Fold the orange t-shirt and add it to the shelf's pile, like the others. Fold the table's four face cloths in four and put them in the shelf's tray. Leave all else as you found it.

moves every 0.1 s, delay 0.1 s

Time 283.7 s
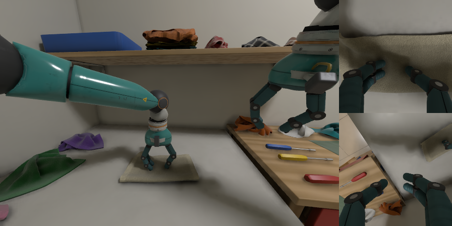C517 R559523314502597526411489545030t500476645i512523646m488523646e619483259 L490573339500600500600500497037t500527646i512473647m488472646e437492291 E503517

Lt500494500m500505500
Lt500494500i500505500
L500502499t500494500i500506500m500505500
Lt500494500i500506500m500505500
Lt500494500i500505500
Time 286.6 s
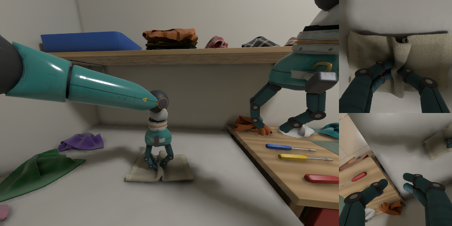C517 R559523314502597526411489545030t500476645i512523646m488523646e619483259 L490573339500600500600500497003t500511645i512490646m488490646e437492291 E503517

hold
L500497500500499500500
L499493499501499500500
L498487499502499500500
L498481499502498500500
L498477499502497499500
L497476499503498499500
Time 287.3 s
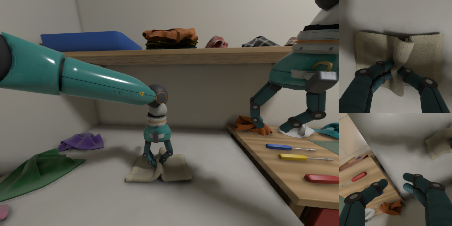C517 R559523314502596526411489545030t500476645i512523646m488523646e619483259 L490566339500600503600500499003t500511645i512490646m488490646e432487292 E503517

L496477499503498500500m500525487
L495477498503497500500
L495477498503495499500
L495479498503493498500
L494479498504491497500
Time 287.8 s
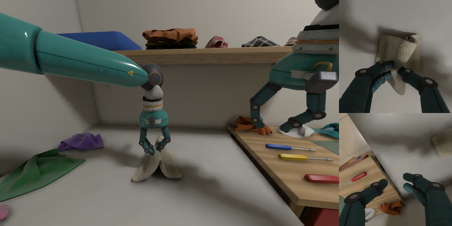C517 R559523314502596526411489545030t500476645i512523646m488523646e619483259 L487553338501600510600498506003t500511645i512490646m488491646e424480292 E503517

L493478497505489497500i500526486
L493479496505489497500
L492480497505489497500
L491480497505488497500
L491480496505488497500
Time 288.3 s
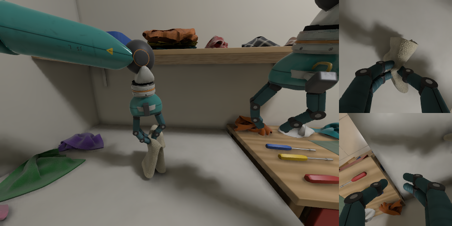C517 R559523314502597526411489545030t500476645i512523646m488523646e619483259 L483541337504598520596491526003t500511645i512491646m488491646e414473290 E503517

L490480495505489497500
L490480495505489497500
L489481496505489497500
L488481496505489496500
L487481495505489497500
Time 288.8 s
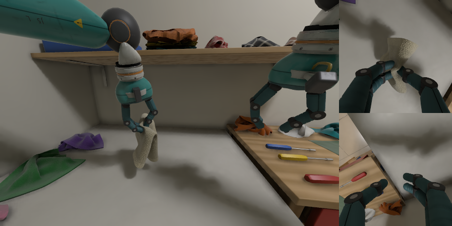C517 R559523314502597526411489545030t500476645i512523646m488523646e619483259 L477530334504595531588481544002t500511645i512491646m488491646e405468287 E503517

L488482494505489497500
L489483495505489497500
L489485495504490497500
L490489496503492498500
L493492497503495499500
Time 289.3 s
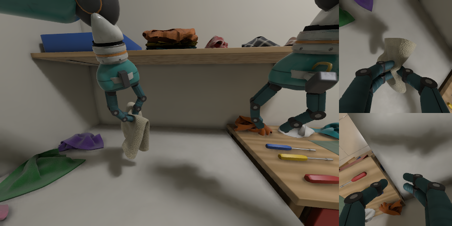C517 R559523314502597526411489545030t500476645i512523646m488523646e619483259 L471521332503591540576472558002t500510645i512491646m488491646e398464283 E503517

L497495499
L499498500500499500500
hold
hold
hold
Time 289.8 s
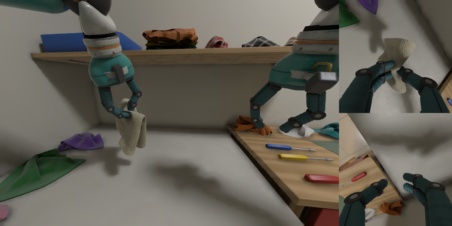C517 R559523314502597526411489545030t500476645i512523646m488523646e619483259 L470519331502591542574470560002t500510645i512491646m488491646e398463282 E503517

hold
hold
hold
hold
hold
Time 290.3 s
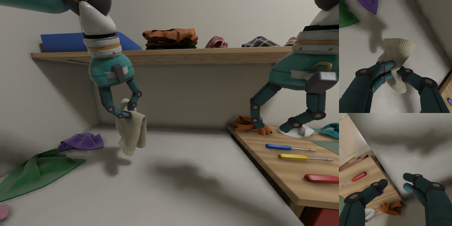C517 R559523314502597526411489545030t500476645i512523646m488523646e619483259 L470519331502591542574470560002t500510645i512491646m488491646e398463282 E503517

hold
hold
hold
hold
hold
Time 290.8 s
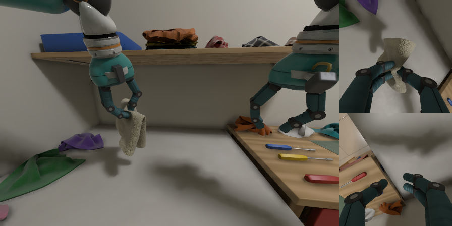C517 R559523314502597526411489545030t500476645i512523646m488523646e619483259 L470519331502591542574470560002t500510645i512491646m488491646e398463282 E503517

hold
hold
hold
L498494500501498499500
L495488500502497498500
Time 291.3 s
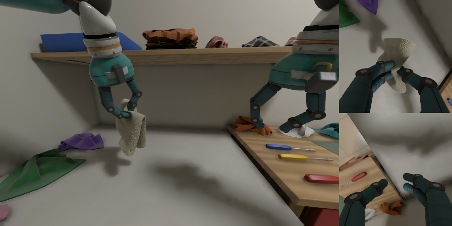C517 R559523314502597526411489545030t500476645i512523646m488523646e619483259 L469518331502591542573470561002t500510645i512491646m488491646e397463282 E503517

L492481500503496497500
L491477501503495496500
L490473502504493496500
L489471502504493495500
L490470502504493495500
